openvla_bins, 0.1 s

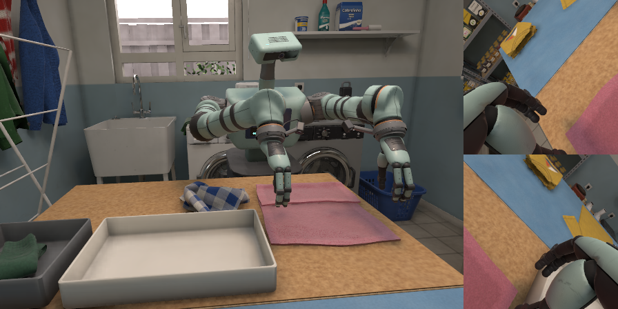R 102 86 609, 2 96 29, 4 29 -96, 48, tips 13 9 104, 18 70 105, 3 70 106. L 339 78 614, 2 96 29, -2 -29 96, 47, tips 13 -9 104, 18 -70 105, 3 -70 105. Base. Camera 1161, -2 -97 -25

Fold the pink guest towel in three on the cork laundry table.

128 129 127 128 128 128 153 128 128 128 128 128 128 128 128 128 128 129 127 128 128 128 150 128 128 128 128 128 128 128 128 128 128 128 128
